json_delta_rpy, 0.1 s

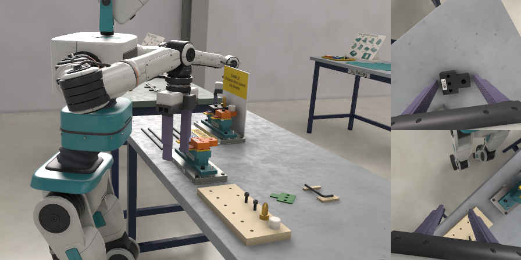R 330 -280 153, 0 0 -100, 45 90 0, 70. L 460 646 15, 0 0 -100, 100 0 0, 100. Base. Camera 455 -1417 546, -6 96 -28, 100 8 5

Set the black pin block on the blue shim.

{"left": {"position": {"x": 0.3, "y": -0.2, "z": -0.2}, "grip": 0.47}}
